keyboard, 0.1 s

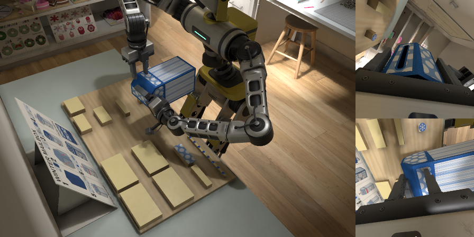R -131 763 1029, 1 100 0, 77 -1 64, 41. L -122 851 996, -64 1 77, -29 -93 -22, 100. Base. Camera 1018, 1 70 72, 100 -2 0

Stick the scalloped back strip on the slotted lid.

R> a1 r4 w2 k1 q1 x1 L> x30
